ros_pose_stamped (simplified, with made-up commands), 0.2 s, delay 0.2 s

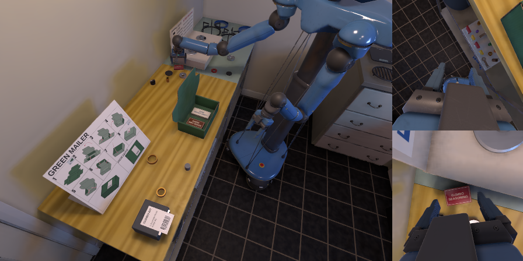R 536 -659 67, -13 -32 -94, -92 38 0, 92. L 457 200 123, 41 0 -91, 1 -100 0, 60. Base. Camera 1060 671 1003, -29 -54 -79, -90 44 3
right_pose: {position: {x: 0.5357, y: -0.6590, z: 0.0666}, orientation: {x: 0.547, y: -0.819, z: 0.097, w: 0.145}}
right_gripper: {position: 0.0922}
left_pose: {position: {x: 0.4570, y: 0.2003, z: 0.1234}, orientation: {x: 0.978, y: 0.007, z: 0.209, w: 0.001}}
left_gripper: {position: 0.0598}
base: {forward: 0.0000, left: 0.0000, turn_left: 0.000}

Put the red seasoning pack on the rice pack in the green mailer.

right_pose: {position: {x: 0.5361, y: -0.6569, z: 0.0237}, orientation: {x: 0.547, y: -0.819, z: 0.099, w: 0.145}}
left_pose: {position: {x: 0.4570, y: 0.2004, z: 0.1232}, orientation: {x: 0.978, y: 0.007, z: 0.209, w: 0.001}}
base: {forward: 0.0001, left: 0.0001, turn_left: 0.000}
